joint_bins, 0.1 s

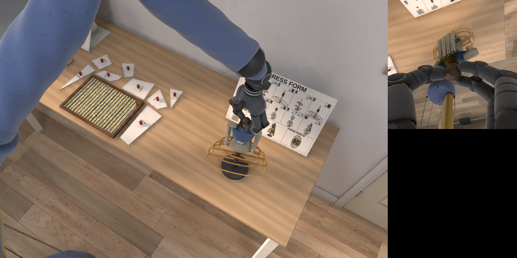R joints -22 134 -78 96 16 34 -92, 203 -1008 1135, 0 -1 -100, -94 -34 0, 17, tips 0 -21 158, 15 19 160, -15 18 160. Torso joints 857. Base. Camera -326 -639 2087, 50 -17 -85, -32 -95 0

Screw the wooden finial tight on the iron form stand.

137 127 130 128 115 129 164 4 128 128 128 128 127 128 128 127 128 128 128 128 128
